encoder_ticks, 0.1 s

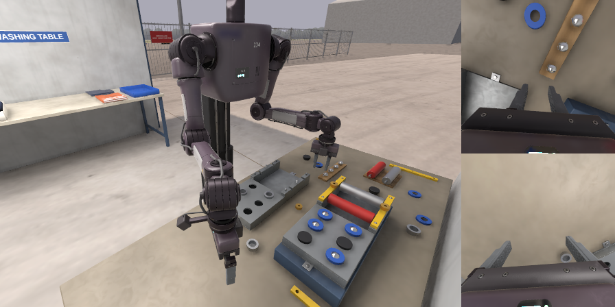R joints 13 6 18 86 12 -100 81, 489 -394 121, 0 0 -100, -93 38 0, 110. L joints -15 -4 10 110 -8 -95 109, 370 266 81, 0 -1 -100, 92 38 0, 40. Torso joints 915. Base. Camera 778 -598 619, -69 54 -48, 62 78 0
2192,2120,2254,3024,2188,911,2969,110,1880,2005,2167,3298,1961,971,3288,40,915,0,0,2048

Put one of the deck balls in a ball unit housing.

2192,2120,2254,3024,2188,911,2969,110,1926,2002,2256,3241,1996,987,3273,40,915,0,0,2048
